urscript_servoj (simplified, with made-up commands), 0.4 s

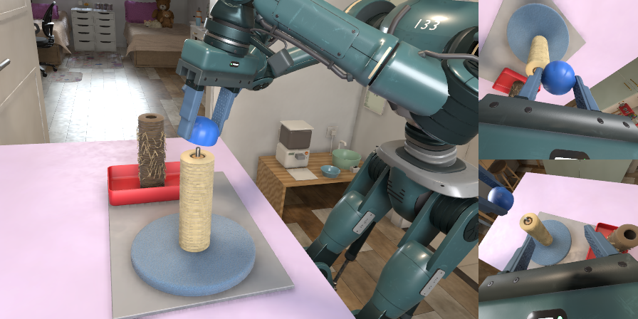R joints 61 20 -51 109 -142 82 35, 548 -1 278, 67 39 -63, 50 -87 -1, 87. L joints 84 27 -62 73 -110 101 160, 600 171 273, 23 -6 -97, 85 49 17, 53. Torso joints 407. Base. Camera 734 688 466, -33 -85 -41, -94 33 8
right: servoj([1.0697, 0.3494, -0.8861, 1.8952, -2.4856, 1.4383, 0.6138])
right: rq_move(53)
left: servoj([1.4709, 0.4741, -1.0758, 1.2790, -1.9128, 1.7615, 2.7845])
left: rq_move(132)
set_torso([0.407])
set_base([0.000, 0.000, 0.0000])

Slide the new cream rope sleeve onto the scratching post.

right: servoj([1.0749, 0.5030, -0.7763, 1.9990, -2.3715, 1.4896, 0.5883])
right: rq_move(46)
left: servoj([1.5276, 0.2676, -1.1277, 0.9967, -1.8592, 1.8917, 2.7517])
left: rq_move(150)
set_base([0.000, 0.000, 0.0001])
